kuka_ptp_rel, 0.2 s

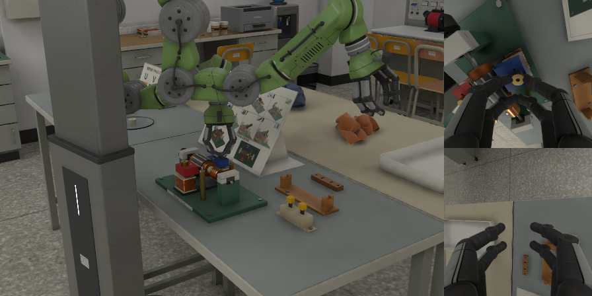R joints 55 -7 84 56 128 137 -95, 374 -614 1122, 25 -35 -90, -94 15 -32, 41, tips 19 -29 147, 18 29 147, -18 29 147, -18 -29 147. L joints -62 -19 57 77 67 -145 -97, 230 -161 916, -10 -12 -99, 76 -65 1, 14, tips 20 14 147, 18 -16 147, -18 -5 143, -18 5 143. Torso joints 749. Base. Camera -820 -1282 1488, 65 68 -34, 72 -69 -2

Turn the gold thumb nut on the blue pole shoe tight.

R: PTP_REL {A1 0.02, A2 0.06, A3 -0.05, A4 -0.03, A5 0.04, A6 -0.03, A7 0.01}
R: GRIP(41.6)
L: PTP_REL {A1 -0.01, A2 0.06, A3 -0.03, A4 -0.04, A5 0.00, A6 0.00, A7 0.01}
L: GRIP(0.1)
L: SET_thumb({thumb_x 0.2, thumb_y 9.1, thumb_z 6.0})
L: SET_index({index_x 0.0, index_y -13.1, index_z 10.0})
L: SET_middle({middle_x 0.0, middle_y -9.0, middle_z 6.3})
L: SET_ring({ring_x 0.0, ring_y 9.0, ring_z 6.3})
